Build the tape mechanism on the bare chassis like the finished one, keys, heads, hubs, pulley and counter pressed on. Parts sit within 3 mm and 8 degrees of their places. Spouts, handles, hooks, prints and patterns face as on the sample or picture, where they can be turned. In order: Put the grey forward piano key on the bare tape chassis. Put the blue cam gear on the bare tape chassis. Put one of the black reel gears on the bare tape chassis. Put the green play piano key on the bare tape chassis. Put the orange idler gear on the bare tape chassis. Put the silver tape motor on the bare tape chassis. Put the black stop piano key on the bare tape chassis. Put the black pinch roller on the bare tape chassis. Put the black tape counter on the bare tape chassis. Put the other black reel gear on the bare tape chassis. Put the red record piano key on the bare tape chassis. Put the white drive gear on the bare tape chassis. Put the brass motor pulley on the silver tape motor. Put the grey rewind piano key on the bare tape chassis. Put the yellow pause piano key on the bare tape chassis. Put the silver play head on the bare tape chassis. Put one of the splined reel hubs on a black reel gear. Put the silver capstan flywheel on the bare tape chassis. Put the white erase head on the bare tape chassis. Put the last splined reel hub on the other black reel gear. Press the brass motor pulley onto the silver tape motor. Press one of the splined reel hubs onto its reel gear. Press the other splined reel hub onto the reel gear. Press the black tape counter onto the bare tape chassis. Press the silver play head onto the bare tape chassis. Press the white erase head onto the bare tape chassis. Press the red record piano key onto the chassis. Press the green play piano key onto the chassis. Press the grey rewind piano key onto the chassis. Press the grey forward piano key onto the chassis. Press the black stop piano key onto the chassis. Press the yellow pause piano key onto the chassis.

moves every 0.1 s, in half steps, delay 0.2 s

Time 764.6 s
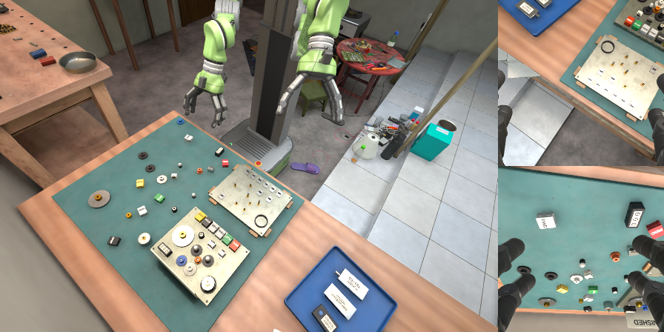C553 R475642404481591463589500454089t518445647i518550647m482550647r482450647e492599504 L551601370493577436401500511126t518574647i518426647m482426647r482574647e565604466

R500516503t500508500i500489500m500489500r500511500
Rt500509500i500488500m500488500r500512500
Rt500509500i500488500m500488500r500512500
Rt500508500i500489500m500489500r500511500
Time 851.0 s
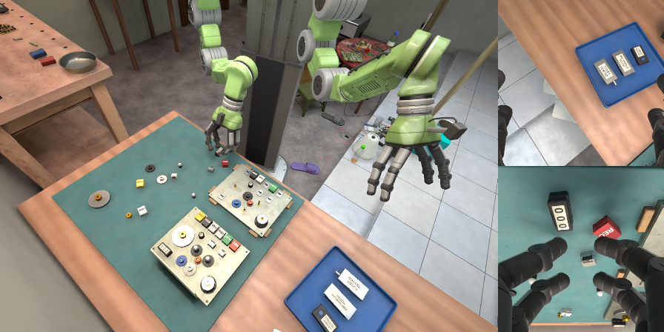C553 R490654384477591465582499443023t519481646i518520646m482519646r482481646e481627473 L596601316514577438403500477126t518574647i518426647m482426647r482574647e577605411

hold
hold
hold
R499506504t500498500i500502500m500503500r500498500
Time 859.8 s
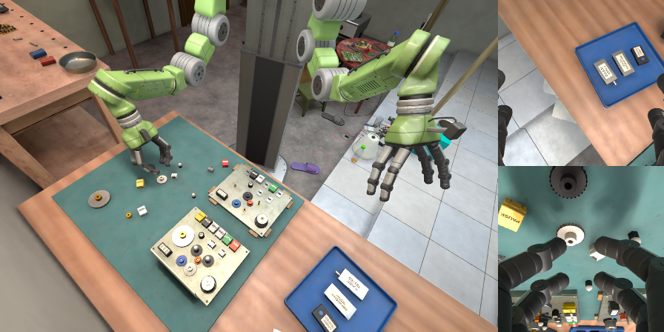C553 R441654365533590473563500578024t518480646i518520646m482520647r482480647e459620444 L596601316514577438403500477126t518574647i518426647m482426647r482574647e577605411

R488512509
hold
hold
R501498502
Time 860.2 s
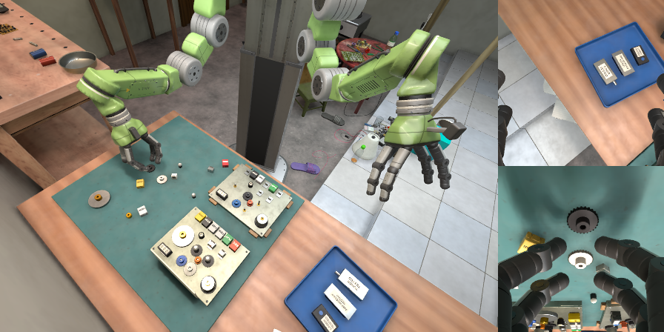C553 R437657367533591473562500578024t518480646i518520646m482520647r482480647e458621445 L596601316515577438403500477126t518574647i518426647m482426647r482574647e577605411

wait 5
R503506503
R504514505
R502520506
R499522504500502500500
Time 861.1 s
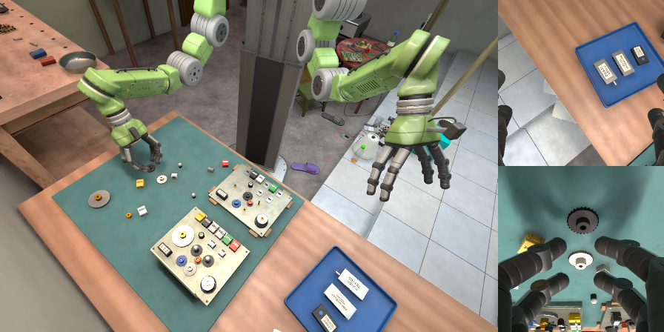C553 R437658367533591473562500578024t518480646i518520646m482520647r482480647e458621445 L596601316515577438403500477126t518574647i518426647m482426647r482574647e577605411

R499520504
R501514502
hold
hold
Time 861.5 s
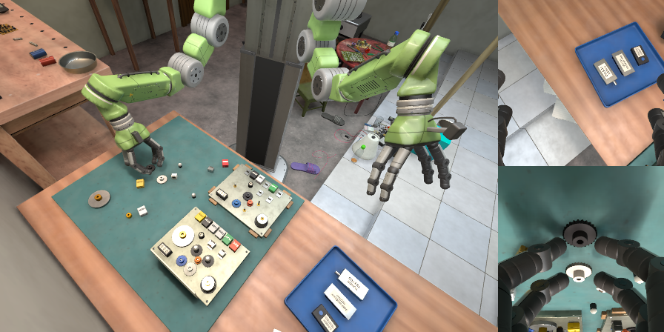C553 R437662367533591473563500578024t518480646i518520646m482520647r482480647e459623446 L596601316515577438403500477126t518574647i518426647m482426647r482574647e577605411

hold
Rt500502500i500498500m500497500r500503500
Rt500504500i500496500m500495500r500505500
Rt500504500m500495500r500505500
Rt500504500i500496500m500495500r500505500
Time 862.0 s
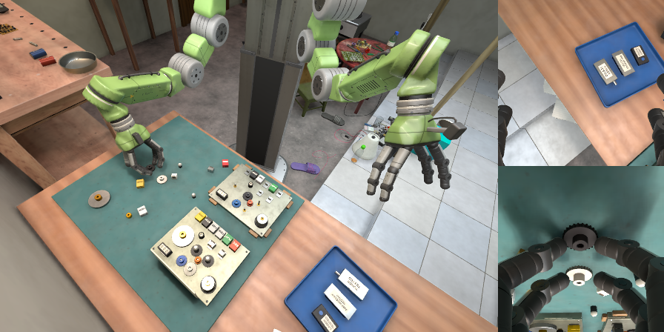C553 R437662367533591473563500578020t518482646i518518646m482517647r482483647e459623446 L596601316515577438403500477126t518574647i518426647m482426647r482574647e577605411

Rt500504500i500496500m500495500r500505500
Rt500504500i500496500m500495500r500505500
Rt500503499i500495498m500495498r500505498
Rt500509496i500485494m500487494r500513494
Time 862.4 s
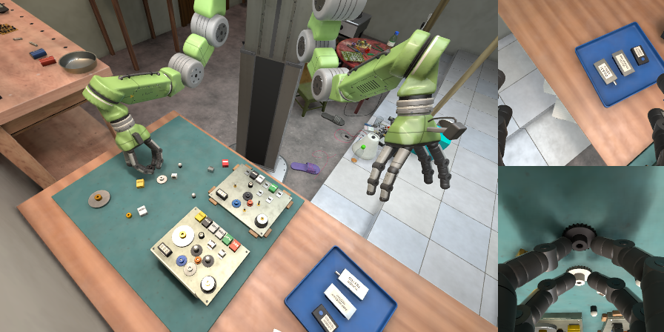C553 R437662367533591473563500578015t518485647i518516647m482512647r482488647e459623446 L596601316515577438403500477126t518574647i518426647m482426647r482574647e577605411

Rt500516492i500477489m500480489r500520489
Rt500517492i500476488m500482490r500518490
R501498502m500484491r500516491
R504484501
R512468498499498498500
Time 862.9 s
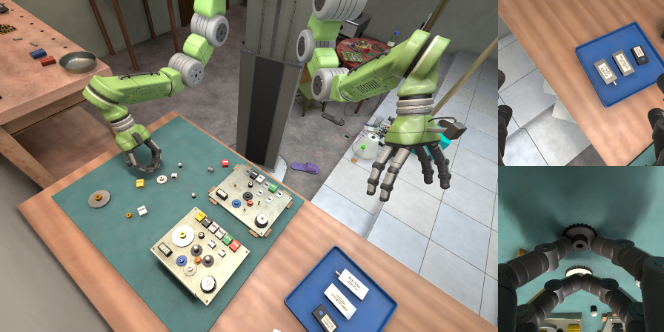C553 R437662367533591473563500578015t518486647i518516647m482505644r482495644e459623446 L596601316515577438403500477126t518574647i518426647m482426647r482574647e577605411

R538462488499496498500
R565464479500496500500
R585470471500496500500
R595480468500494500500
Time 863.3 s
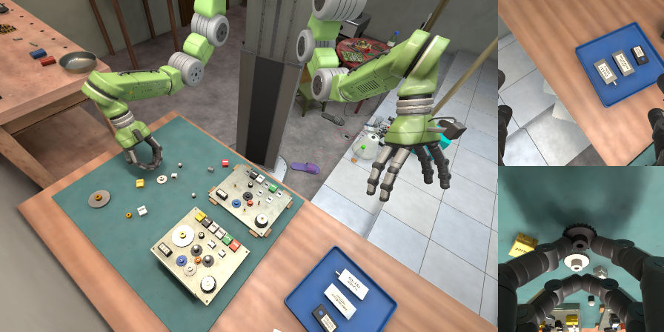C553 R442657365534590474562500579015t518486647i518516647m482505643r482495644e461621445 L596601316515577438403500477126t518574647i518426647m482426647r482574647e577605411

R599488467500494500500
R599490467500494500500
R599492467499494498500
R599494467499494498500
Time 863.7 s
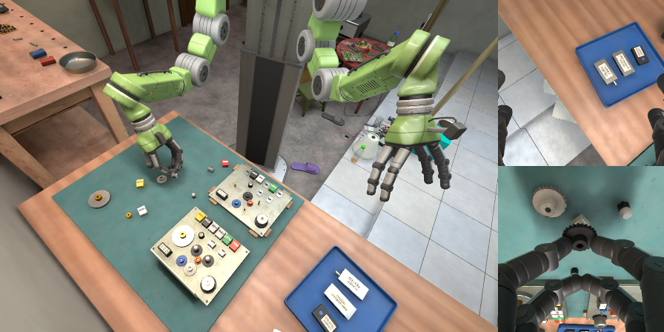C553 R462653358534591475559500581015t518486647i518516647m482505643r482495644e467620442 L596601316515577438403500477126t518574647i518426647m482426647r482574647e577605411

R597494467
R597494467499496498500
R599494467499494498500
R599492467498494501500
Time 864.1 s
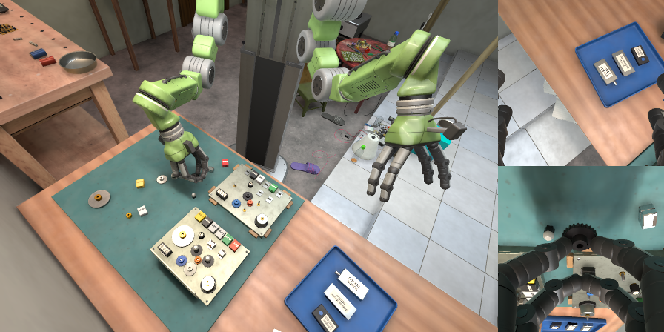C553 R482652351535591477556500583015t518486647i518516647m482505643r482495644e473619437 L596601316515577438403500477126t518574647i518426647m482426647r482574647e577605411

R597492467498494501500
R597494467499494498500
R597494467499494498500
R595494468
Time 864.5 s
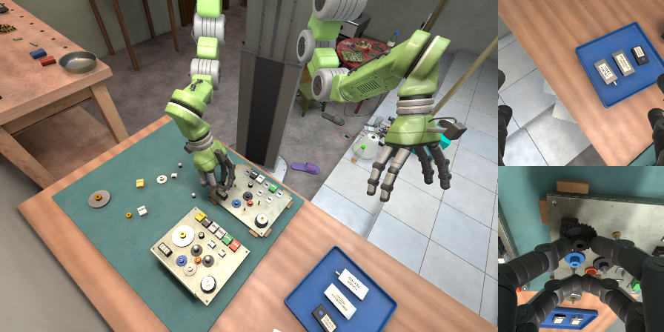C553 R502651344536591478552500585015t518486647i518516647m482505643r482495644e481616430 L596601316515577438403500477126t518574647i518426647m482426647r482574647e577605411

R589492470497496499500
R580494475497496499500
R554502485
R525508493500498500500
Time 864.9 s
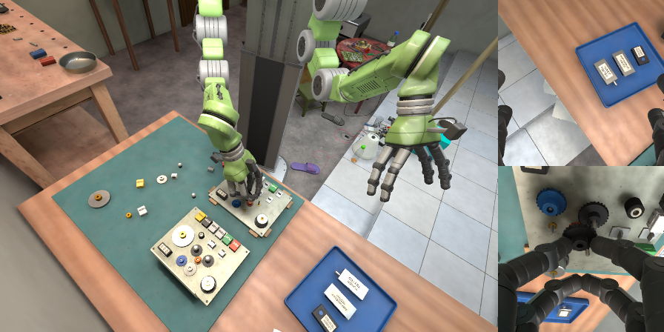C553 R522650337537591479549500587015t518486647i518516647m482505643r482495644e488612423 L596601316515577438403500477126t518574647i518426647m482426647r482574647e577605411

R506506498
R501502502
hold
Re499520498
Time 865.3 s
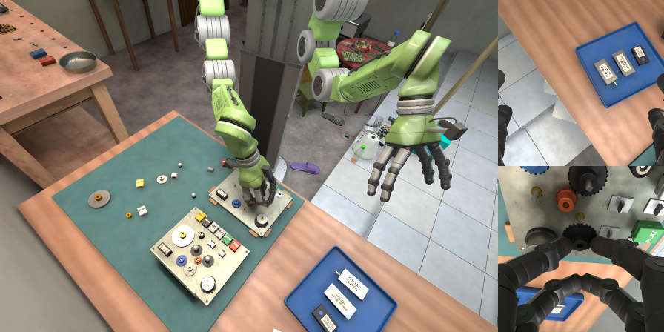C553 R527652335537591480548500588015t518486647i518516647m482505643r482495644e490611422 L596601316515577438403500477126t518574647i518426647m482426647r482574647e577605411

hold
hold
hold
hold
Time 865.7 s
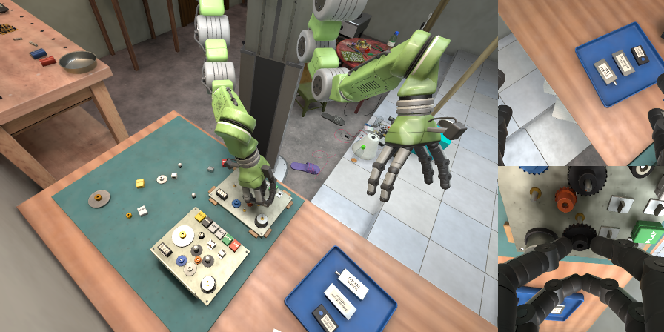C553 R528652335537591480548500588015t518486647i518516647m482505643r482495644e490612422 L596601316514577438403500477126t518574647i518426647m482426647r482574647e577605411

hold
R497498503
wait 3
R498500505
R498502505498500501500
R499506504
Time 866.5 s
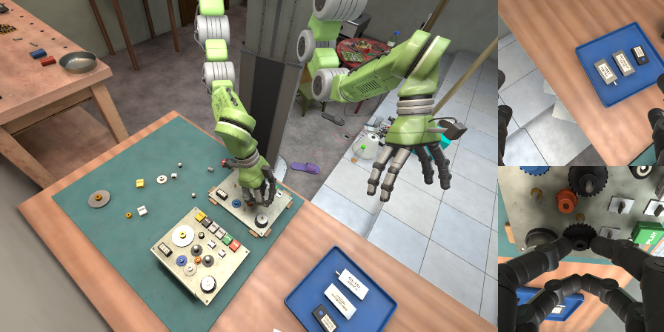C553 R527652335537591480548500588015t518486647i518516647m482505643r482495644e490612422 L596601316514577438403500477126t518574647i518426647m482426647r482574647e577605411

R503506501
R501508502
R499506503
hold
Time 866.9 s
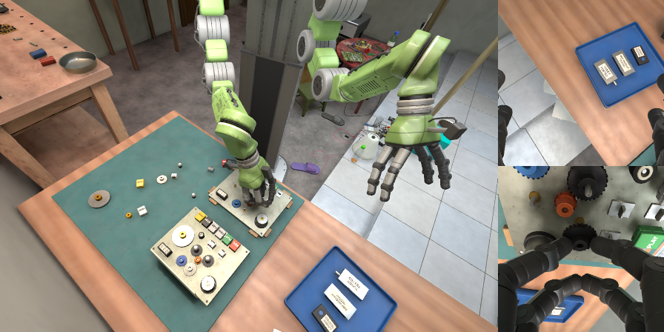C553 R528653335537591479548501588015t518486647i518516647m482505643r482495644e490613422 L596601316514577438403500477126t518574647i518426647m482426647r482574647e577605411

hold
R499500503
hold
R499500503
R499506503
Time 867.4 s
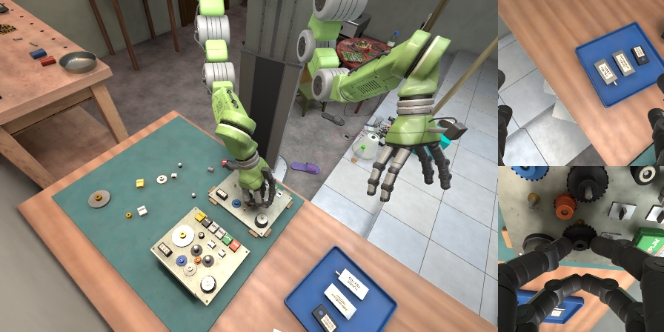C553 R527654335537591479548500588015t518486647i518516647m482505643r482495644e490613422 L596601316514577438403500477126t518574647i518426647m482426647r482574647e577605411

R499512503
R499516503
R499512503
R499508503
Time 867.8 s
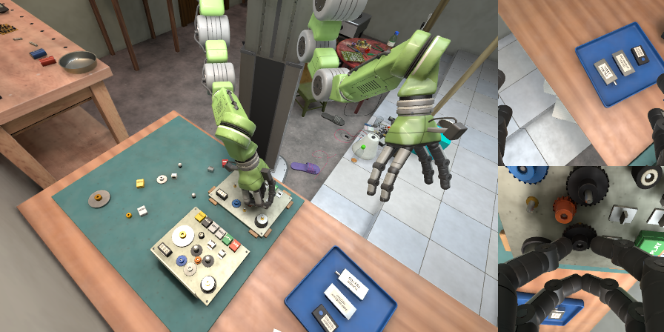C553 R527656335537591479548500588015t518486647i518516647m482505643r482495644e490614423 L596601316514577438403500477126t518574647i518426647m482426647r482574647e577605411

R499506503
hold
hold
hold
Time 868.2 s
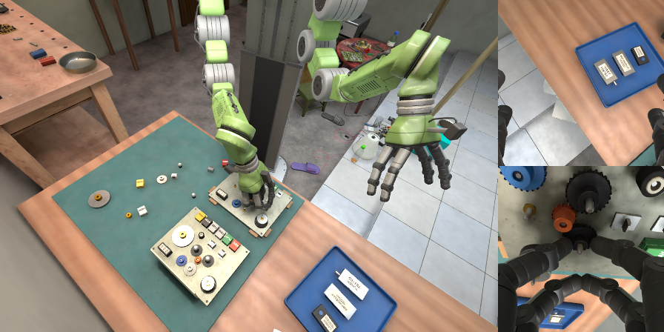C553 R527658335537591479548500588015t518486647i518516647m482505643r482495644e490615423 L596601316514577438403500477126t518574647i518426647m482426647r482574647e577605411

Rt500515493i500478489m500487493r500513493
Rt500506496i500488494m500498498r500502498
Rt500497499i500500499m500511502r500489502
Rt500494500i500505500m500515503r500485503
Rt500493501i500506501
Rt500495501i500505501
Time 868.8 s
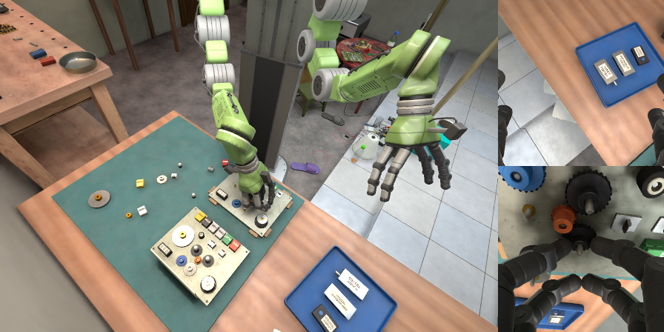C553 R528658335537591479548500588018t518483646i518517646m482513645r482487645e490615423 L596601316514577438403500477126t518574647i518426647m482426647r482574647e577605411

Rt500498500i500502500
hold
R499490503t500501500
R498476505500498500500
R490468519500492500500
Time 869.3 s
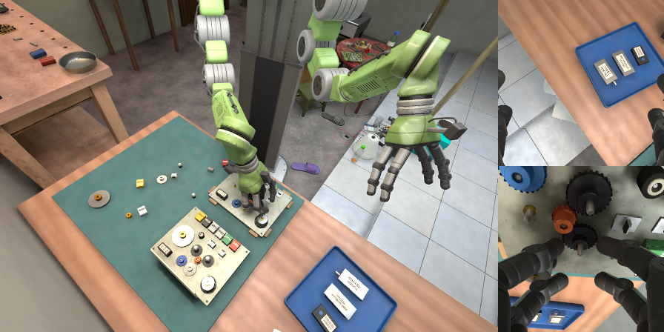C553 R527658335537591479548500588027t518478646i518521647m482520646r482480646e490615423 L596601316514577438403500477126t518574647i518426647m482426647r482574647e577605411

R473468542500482500500
R457478564500472500500
R448488578500466500500
R445498584502464499500
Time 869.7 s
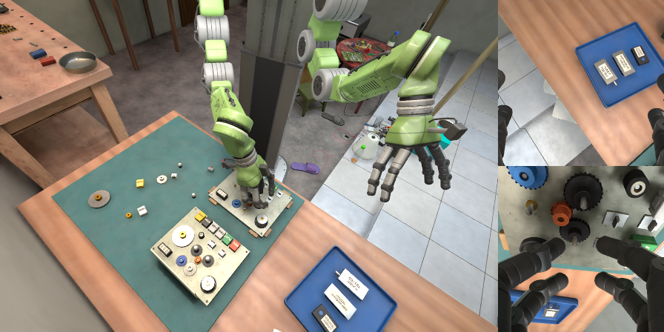C553 R524652340538591482541501591026t518479647i518521646m482520646r482480646e487616427 L596601316514577438403500477126t518574647i518426647m482426647r482574647e577605411

R444504586502464499500
R442508587502464499500
R442510587503464501500
R444508582503464501500
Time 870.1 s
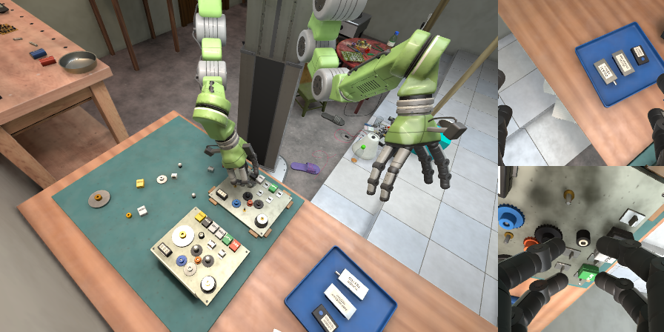C553 R513652357542590492517501598026t518479647i518521646m482520646r482480646e481620437 L596601316514577438403500477126t518574647i518426647m482426647r482574647e577605411

R448508578500466500500
R458512562500474500500
R474518541502484499500
R486518520503490501500
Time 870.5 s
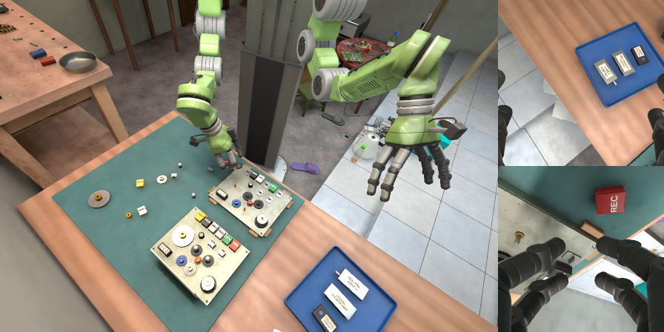C553 R502654374542591501494502600026t518479647i518521646m482521646r482480646e478621447 L596601316514577438403500477126t518574647i518426647m482426647r482574647e577605411

R495510508
hold
hold
hold
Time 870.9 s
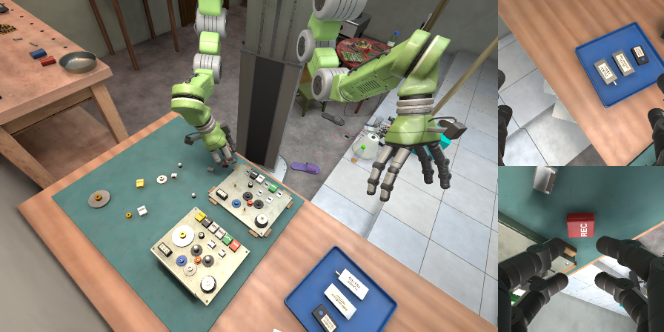C553 R500656377542591504488501599026t518479647i518521646m482520646r482480646e478622448 L596601316515577438403500477126t518574647i518426647m482426647r482574647e577605411

hold
R501508502t500497500i500502500m500503500r500497500
R501516502t500495500i500504500m500505500r500495500
R501522504
R501522504
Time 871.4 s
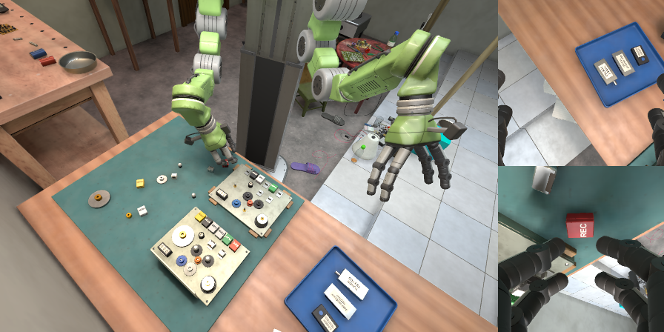C553 R500658377542591505488500599028t518478647i518522646m482522646r482478647e478623448 L596601316515577438403500477126t518574647i518426647m482426647r482574647e577605411

R499520504
R499514503
hold
hold
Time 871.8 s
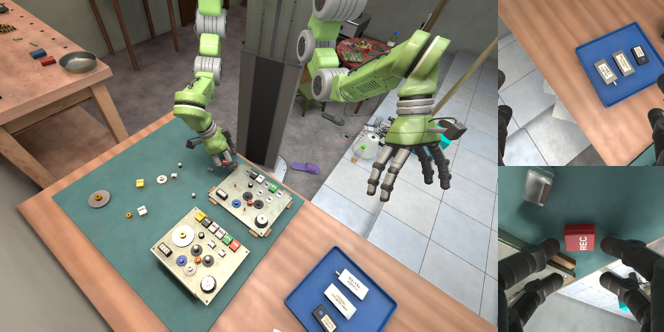C553 R500662378542591505488500599035t518474647i518525647m482525647r482475647e478625449 L596601316514577438403500477126t518574647i518426647m482426647r482574647e577605411

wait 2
Rt500503500i500497500m500497500r500503500
Rt500508500i500492500m500492500r500508500
Rt500504500i500498500m500497500r500503500
Rt500508498i500488497m500488497r500512497
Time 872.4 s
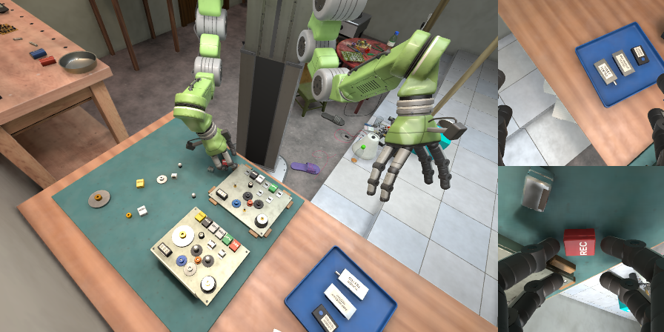C553 R500663377542591505488500599032t518476647i518524647m482524647r482476647e478625449 L596601316515577438403500477126t518574647i518426647m482426647r482574647e577605411

Rt500517493i500475489m500475489r500525489
Rt500527487i500462480m500464480r500536480
R501498502t500527486i500463479m500471483r500529483
R503484501502504499500t500528486i500463479m500477487r500523487
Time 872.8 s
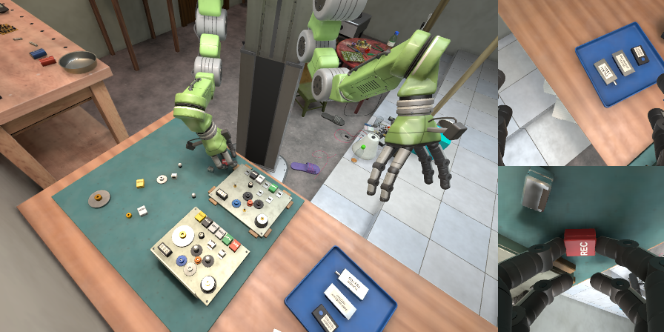C553 R500663377542591505488500599020t518482646i518518646m482506641r482494641e478625449 L596601316515577438403500477126t518574647i518426647m482426647r482574647e577605411

R507468495501508497500
R524458483499518498500i500462479
R544458469500528500500m500477486r500523486
R561464457500534500500
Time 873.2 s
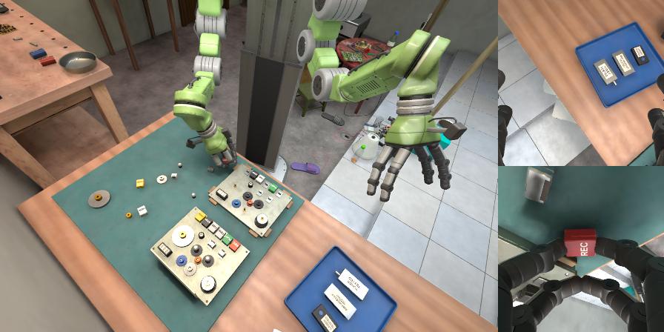C553 R501659376543590503492500600019t518483646i518518645m482505641r482495641e478623448 L596601316515577438403500477126t518574647i518426647m482426647r482574647e577605411

R570476451500536500500
R573486448500536500500
R573490448500536500500
R573494448497536499500
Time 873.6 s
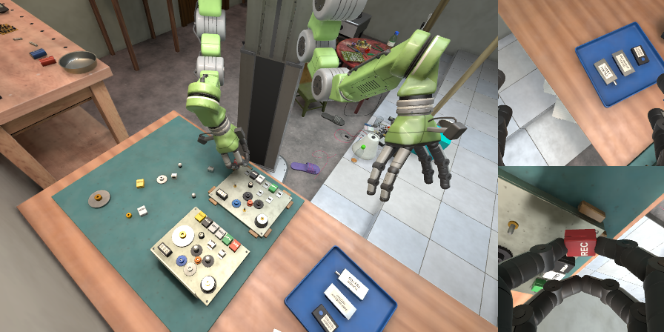C553 R514652367542591494516500599019t518483646i518518646m482505641r482495641e483621442 L596601316515577438403500477126t518574647i518426647m482426647r482574647e577605411

R573498450497536499500
R573500450497536499500
R571500449498536501500
R567502450498536501500
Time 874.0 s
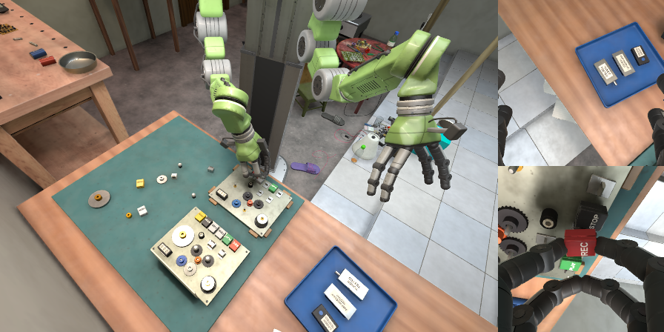C553 R530652355539591484540499592019t518483646i518518646m482505641r482495641e490619436 L596601316515577438403500477126t518574647i518426647m482426647r482574647e577605411

R561506457497532499500
R541512472497522499500
R519516487497512499500
R505512496
